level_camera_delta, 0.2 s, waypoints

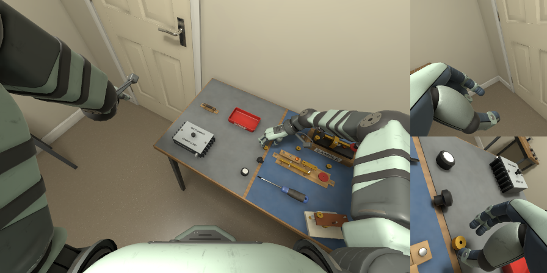R 278 701 393, 0 100 0, -100 0 3, 30, tips 12 18 104, 20 60 105, 5 61 105, -8 34 55. L -263 416 417, 19 83 53, 81 18 -56, 18, tips 13 -18 105, 13 -61 106, 6 -37 62, -9 -34 55. Base. Head 0 58. Camera 746, 0 85 53, 100 0 0

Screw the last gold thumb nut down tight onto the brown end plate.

R497521501500500500499t500500500i500500500m500500500r500500500 L500500500500500500501t500500500i500499500m500500500r500500500 B500500500 E499499
